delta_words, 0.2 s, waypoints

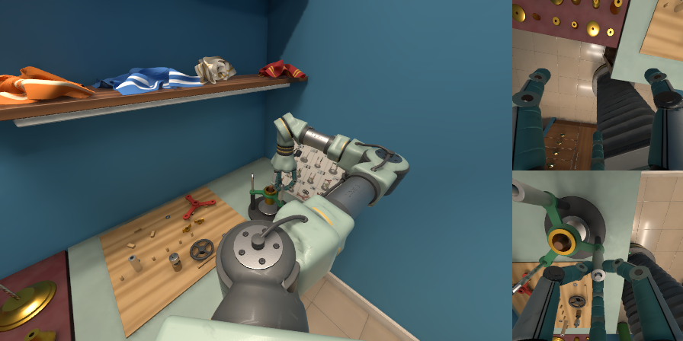R 100 426 558, 0 100 0, 23 0 -97, 15, tips 0 -15 146, 15 8 146, -13 8 145. L -424 310 -19, 0 100 0, 10 0 99, 142, tips 0 82 147, 71 -41 147, -71 -41 147. Base. Head -84 32. Camera 635, 0 53 85, 100 0 0

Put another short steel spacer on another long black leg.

R down 21 near 1 tipaway 0 close 15t501512494i485491492m513493493 L right 0 B500500500
